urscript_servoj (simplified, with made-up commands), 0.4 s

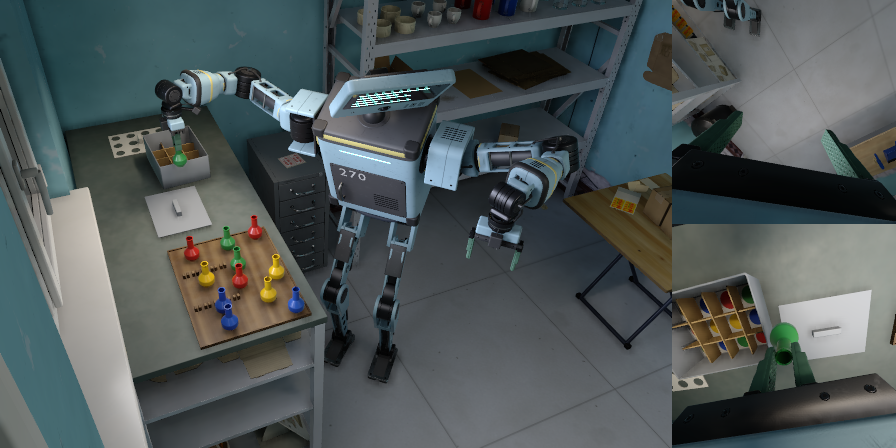R joints 107 121 -75 97 95 -100 17, 173 -697 204, 0 0 -100, 64 77 0, 21. L joints 20 111 12 112 113 -90 25, 378 456 262, 0 0 -100, 0 100 0, 110. Torso joints 440. Base. Camera 1674 485 1376, -72 -27 -64, -38 93 3
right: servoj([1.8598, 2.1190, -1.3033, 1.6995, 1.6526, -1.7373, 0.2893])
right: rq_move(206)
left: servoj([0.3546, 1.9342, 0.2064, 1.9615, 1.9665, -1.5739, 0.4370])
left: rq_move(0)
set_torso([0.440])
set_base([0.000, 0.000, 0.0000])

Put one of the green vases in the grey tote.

right: servoj([1.8064, 2.0584, -1.2932, 1.3184, 1.6073, -1.7184, -0.0327])
right: rq_move(255)
set_base([0.000, 0.000, 0.0003])
